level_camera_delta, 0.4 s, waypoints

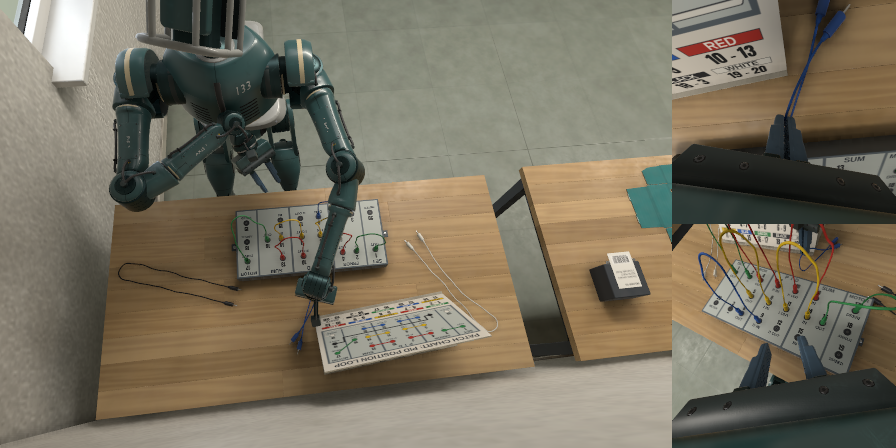R -152 1044 503, 43 77 -48, -74 0 -67, 38. L -12 1181 193, -1 100 2, -98 -2 22, 3. Base. Camera 1243, 4 94 34, 100 -4 0

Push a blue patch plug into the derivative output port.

R500500500 L493344504504526506503
